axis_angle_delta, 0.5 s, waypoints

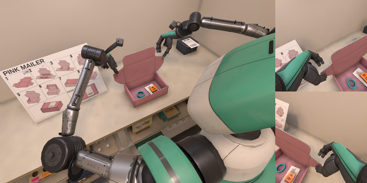R 603 -123 204, -5 32 -94, 100 8 -2, 31, tips 15 23 124, 24 70 125, 6 70 125, -10 40 66, -21 39 60. L 602 154 205, -3 -32 -95, -100 9 1, 32, tips 15 -23 124, 24 -70 125, 6 -70 125, -10 -40 66, -22 -39 60. Base. Camera 61 274 678, 58 -25 -77, -45 -89 -5

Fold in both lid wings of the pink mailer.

right position: -0.2 0.0 -1.7; rotation: -0.35 0.22 -0.91 0.1; gripper: 2.4; thumb: 0.0 0.4 0.0; index: 0.0 -0.4 0.0; middle: 0.0 -0.5 0.0; ring: 0.0 0.0 0.0; little: 0.0 0.0 0.0
left position: 0.0 0.1 -1.7; gripper: 2.4; thumb: 0.0 -0.4 0.0; index: 0.0 0.5 0.0; middle: 0.0 0.5 0.0; ring: -0.1 0.0 -0.1; little: 0.1 0.0 -0.1
base: 0.0 0.0 0.0
